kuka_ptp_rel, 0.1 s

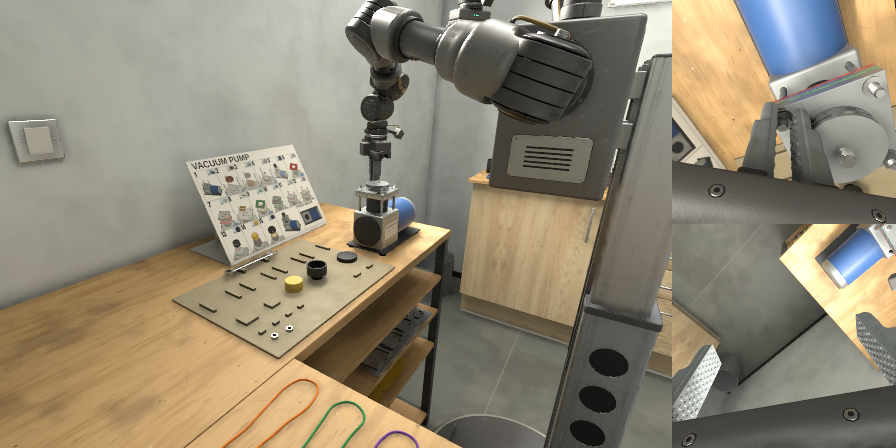R joints 169 38 -125 120 -83 60 -172, 338 -302 532, 0 0 -100, 53 85 1, 110. L joints 110 -18 -122 76 -57 27 -121, 508 -87 190, 1 0 -100, -79 61 -1, 12. Torso joints 823. Base. Camera -8 886 444, 53 -78 -34, -83 -56 0

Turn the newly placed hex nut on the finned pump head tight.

L: PTP_REL {A1 0.01, A2 -0.03, A3 0.01, A4 0.04, A5 0.04, A6 -0.07, A7 -0.46}
L: GRIP(22.3)
